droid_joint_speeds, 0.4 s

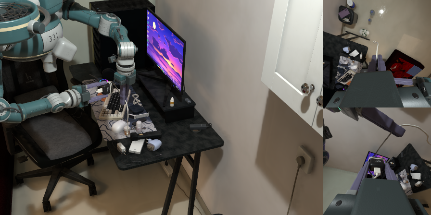R joints 24 38 -72 110 -118 0 -133, 293 75 1283, 38 92 -14, 21 -23 -95, 41. L joints 78 9 -83 62 79 -93 34, 391 56 1264, -8 3 -100, -32 -95 0, 3. Torso joints 929. Camera 1054 -1221 2156, -31 78 -54, 92 38 3

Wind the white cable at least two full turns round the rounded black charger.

[-0.25, -0.08, 0.31, -0.01, 1.20, 0.23, 0.71, 0.60, 0.14, -0.11, 0.06, -0.26, -0.01, 0.01, -0.17, 0.92, 0.001]
